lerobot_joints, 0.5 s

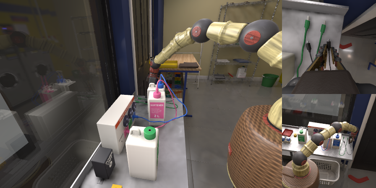R joints 30 60 13 54 12 46 -58, 758 -372 28, 18 7 -98, 34 -94 0, 14. Torso joints 293. Camera 383 574 539, 39 -81 -44, -91 -41 -5
{"j1.pos": 30.0, "j2.pos": 59.7, "j3.pos": 13.2, "j4.pos": 54.1, "j5.pos": 12.0, "j6.pos": 45.9, "j7.pos": -58.1, "grip.pos": 11, "t1.pos": 292.9}

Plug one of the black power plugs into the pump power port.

{"j1.pos": 29.8, "j2.pos": 51.1, "j3.pos": 11.1, "j4.pos": 57.1, "j5.pos": 10.1, "j6.pos": 53.9, "j7.pos": -56.4, "grip.pos": 0, "t1.pos": 293.0}
